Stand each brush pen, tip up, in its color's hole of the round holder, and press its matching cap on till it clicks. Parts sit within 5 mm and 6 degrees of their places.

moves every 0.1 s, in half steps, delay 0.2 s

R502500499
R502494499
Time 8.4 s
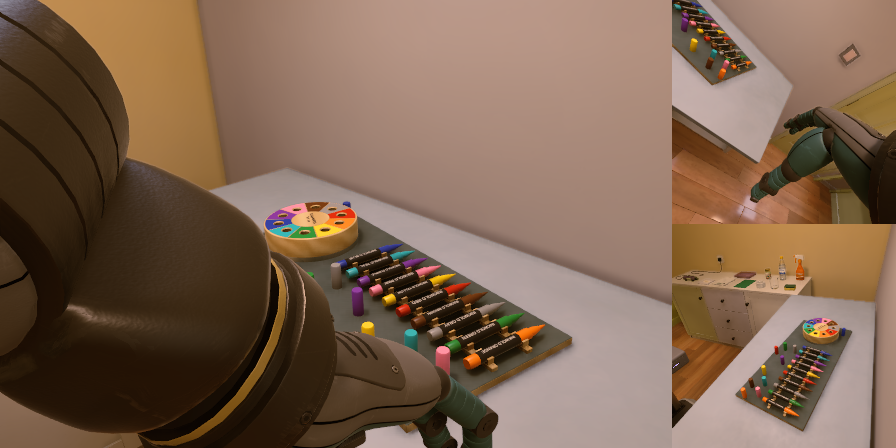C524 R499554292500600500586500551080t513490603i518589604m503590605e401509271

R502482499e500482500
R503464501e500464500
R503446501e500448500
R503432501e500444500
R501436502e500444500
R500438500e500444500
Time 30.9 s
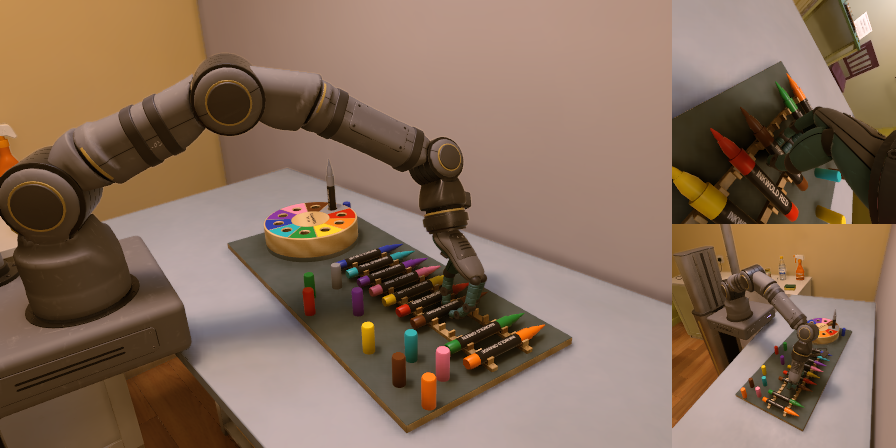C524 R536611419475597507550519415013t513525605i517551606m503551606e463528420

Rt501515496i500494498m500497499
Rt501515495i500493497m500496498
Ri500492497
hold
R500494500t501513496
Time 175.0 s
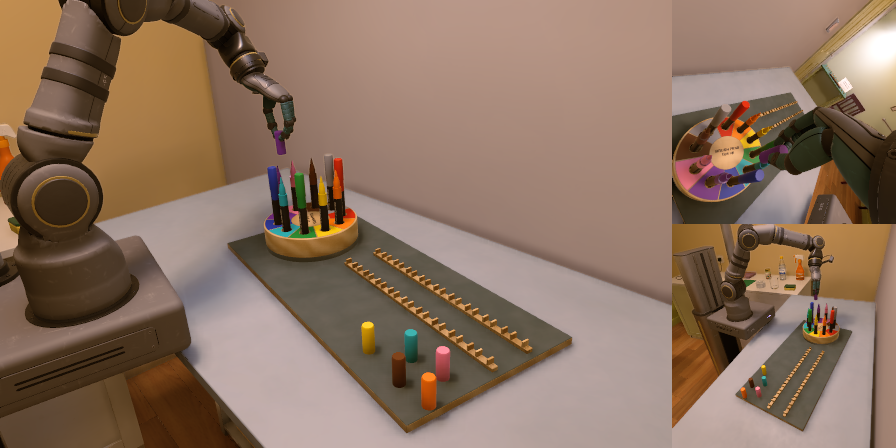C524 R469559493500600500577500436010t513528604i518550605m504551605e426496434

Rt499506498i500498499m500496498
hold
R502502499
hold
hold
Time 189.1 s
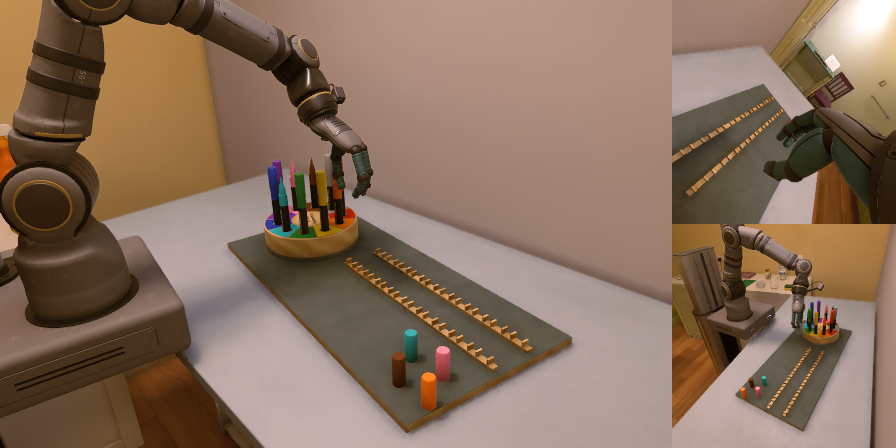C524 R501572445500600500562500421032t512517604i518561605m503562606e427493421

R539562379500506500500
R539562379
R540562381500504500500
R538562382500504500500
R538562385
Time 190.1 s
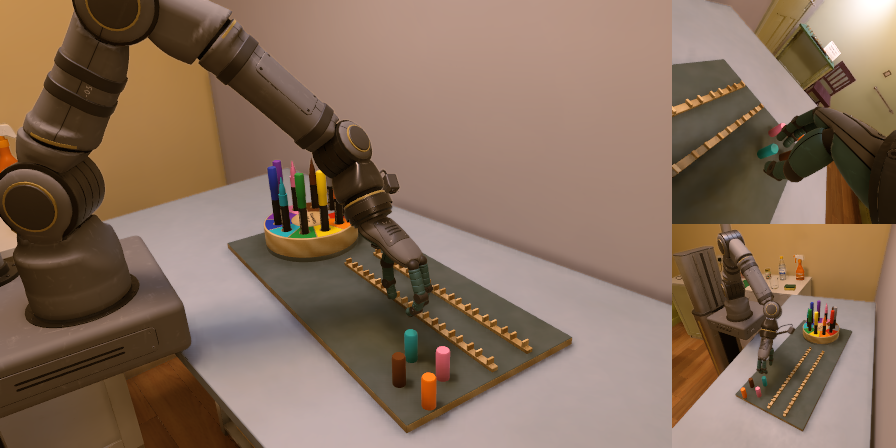C524 R516597400499600500558501418032t512517604i518561605m503562606e440498411

R503508491
hold
hold
hold
R502512499t500503500i500497500m500497500
R502524499t500505500i500495500m500494500
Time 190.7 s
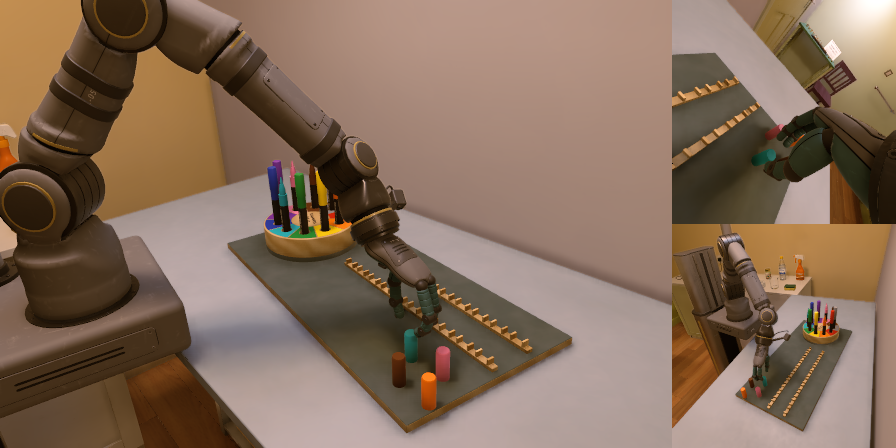C524 R518600396500600500558500418032t512517604i518561605m503562606e442501410

R502534499
R502536499t500504500i500495500m500494500
R502526499t500504500i500495500m500494500
R502516499i500495500m500494500
Rt500504500i500495500m500494500
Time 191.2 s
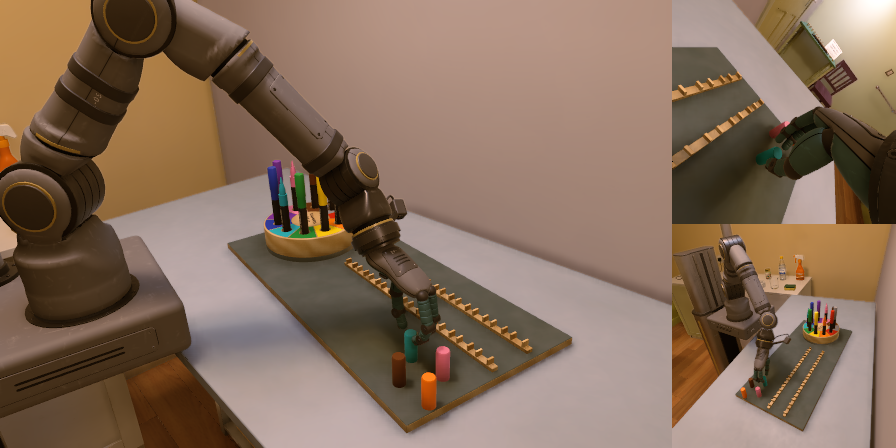C524 R518604396500600500558500418022t512521604i518557605m503556606e445502410

R500502500t500504500i500495500m500494500
Rt500502500i500495500m500496499
Rt500499500i500495500m500500499
Rt500501500i500497500m500498499
Rt500506499i499498499m500497499
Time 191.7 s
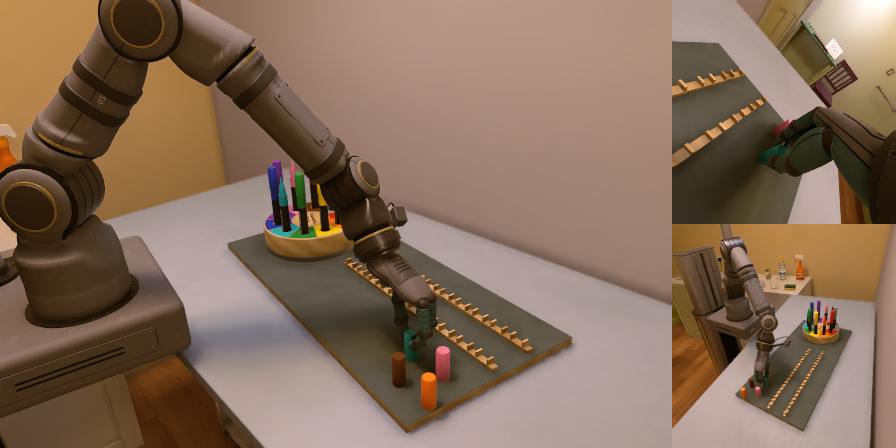C524 R518606396500600500558500418012t513524605i518549606m503549606e446503411

Rt501511497i499497498m500495499
hold
Ri500495498
Rt500508498
R500494500m501495498
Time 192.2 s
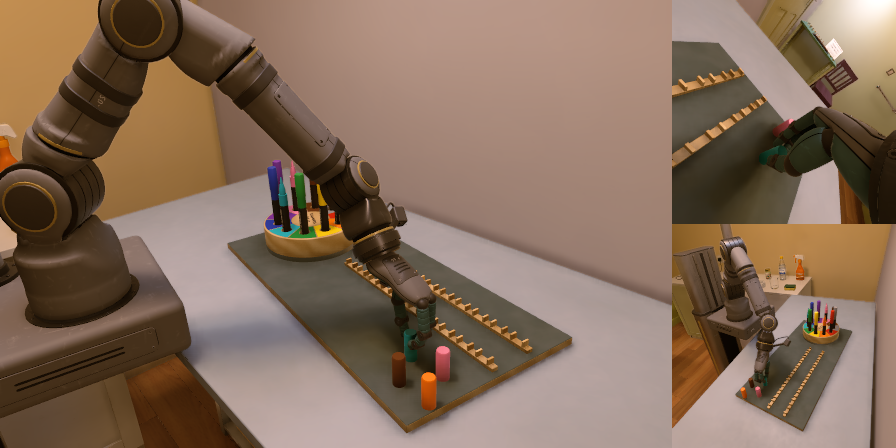C524 R518607396500600500558500418010t513526604i518549605m503549606e446503411

R499486503
R493468512500494500500
R485446527500484500500
R472428551500474500500
R460420573500464500500
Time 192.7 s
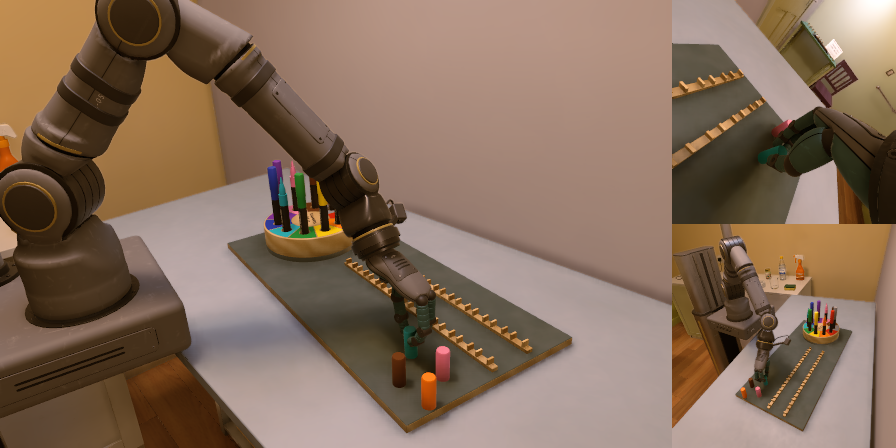C524 R518605396500600500558500419010t513525604i518548605m504548606e445502411

R449418593500458500500
R442422603500452500500t499510497
R438428608500452500500t500511497i499494498
R437432610500450500500t500512497i499493498m500494498
R438436615501452502500
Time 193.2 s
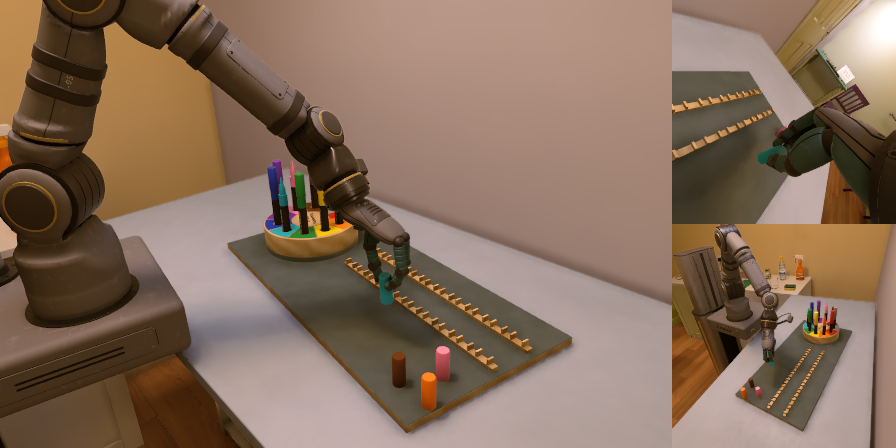C524 R510590410500600500576500435010t513525604i518548605m504548606e429493412

R436438616501452502500
R434442617501452502500
R434444617501450502500
R434446617501450502500
R436446619500450500500
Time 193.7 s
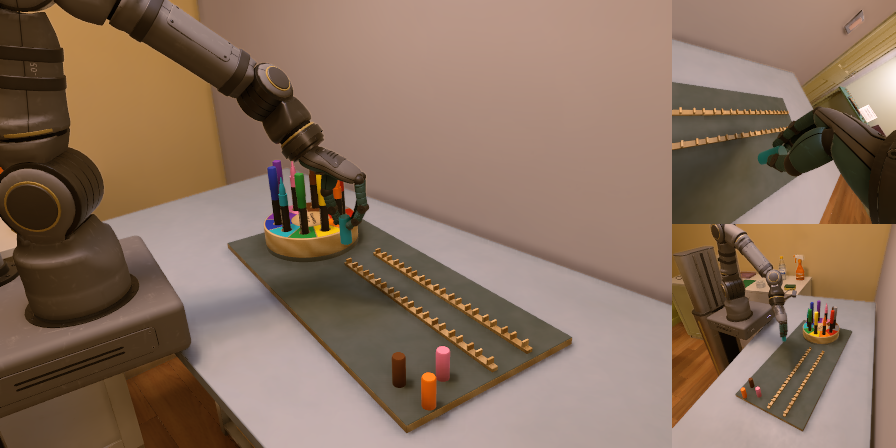C524 R498578431500600500592500460010t513526605i518548605m503548606e410488414

R434450620500452500500
R433452623501452502500
R433458623501452502500
R432464621501450502500
R436474616501452502500
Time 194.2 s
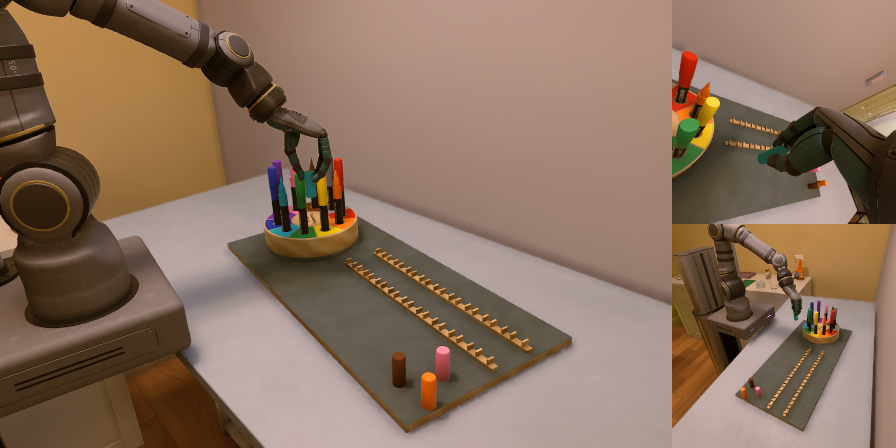C524 R483566457501600500600499497009t513526605i518548605m503548606e399488413

R441490605501456502500
R454504585500464500500
R469516557500474500500t499510497i500494498
R484516530501484502500t499508498i500496499m501495498
R495512513
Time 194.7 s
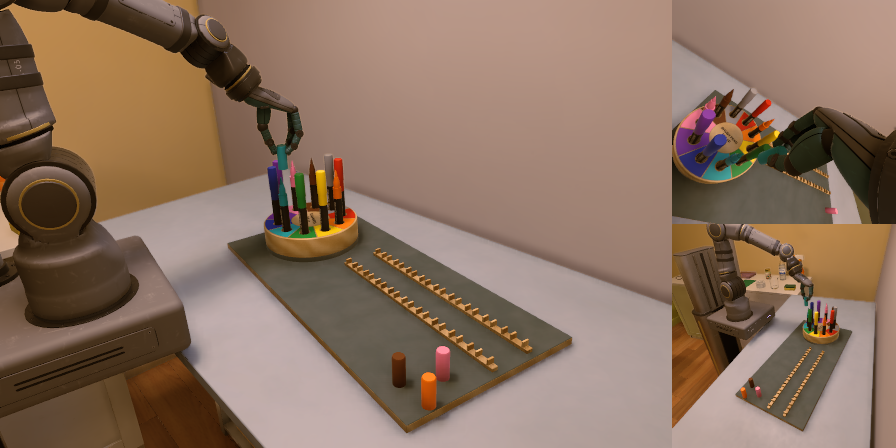C524 R471562479500600500596500528009t513526605i518548605m503548606e399488413

Ri499496498
Rm500495497
hold
hold
hold
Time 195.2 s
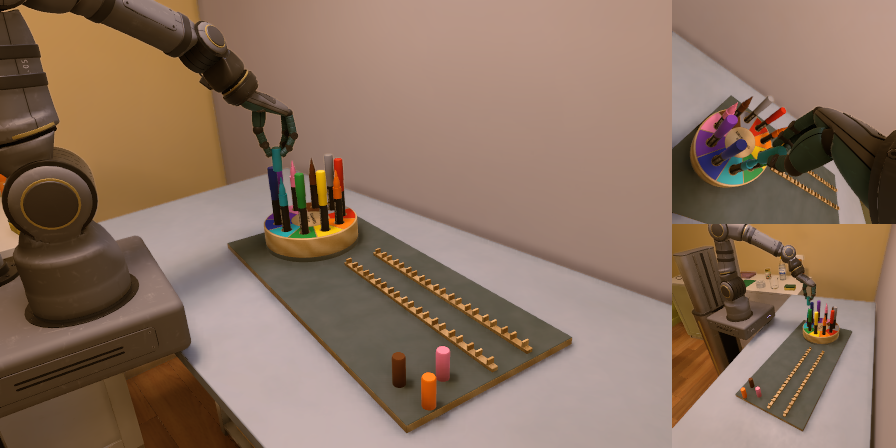C524 R468564483500600500594500535010t512525605i518548605m504548606e401488414

hold
hold
R503498498
hold
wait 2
R503506498
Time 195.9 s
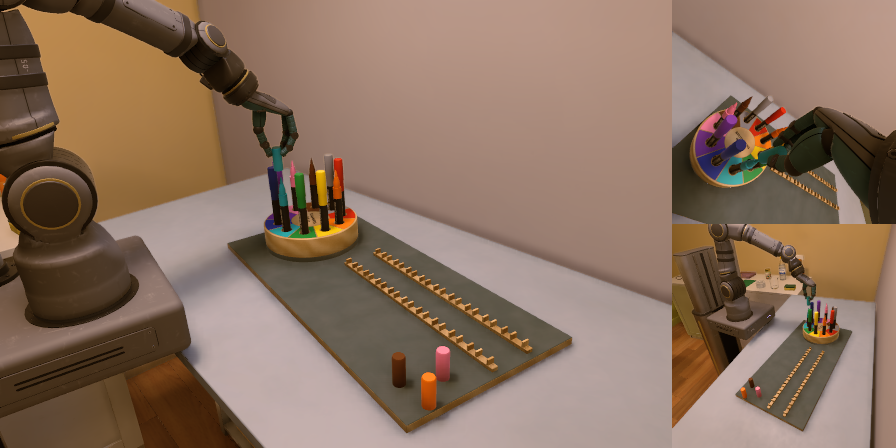C524 R469564483500600500594500535010t512525605i518548605m503548606e401488414

R505512497
R507522496
R505528497
R503534498
R502538499
R502538499
